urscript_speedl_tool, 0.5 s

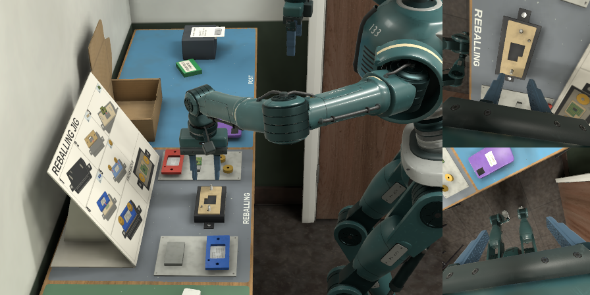R 164 823 1691, 0 100 0, 23 0 97, 110. L -77 1008 1356, 0 100 0, -100 0 5, 43. Base. Camera 1929, -2 57 82, 100 4 0

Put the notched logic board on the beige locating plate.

speedl(in_tool([0.000, 0.000, 0.000, 0.00, 0.00, 0.00]), a=5) # right
rq_move(0) # right
speedl(in_tool([-0.217, 0.055, 0.014, 0.00, -0.01, -0.05]), a=5) # left
rq_move(154) # left
set_base([0.000, 0.000, 0.000])
